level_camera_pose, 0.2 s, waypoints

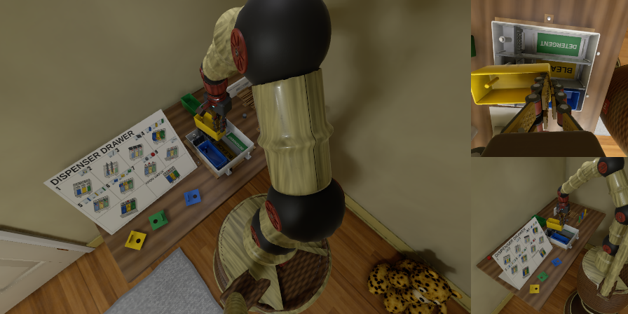R -59 699 527, 1 100 -1, 77 -1 -64, 2. Base. Camera 857, 0 87 49, 100 0 0
R485675382501600499577499436002 B500500500

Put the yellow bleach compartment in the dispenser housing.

R494675371502600498570497429000
